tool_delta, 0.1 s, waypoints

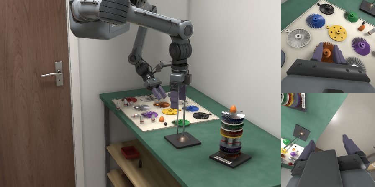R 152 584 1573, 0 100 0, -38 0 -92, 94. L 127 834 2321, 54 64 -55, -72 -1 -70, 34. Base. Camera 893, 0 33 94, 100 0 0

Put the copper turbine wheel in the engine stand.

R500500500 L495499502500499500500 B500500499
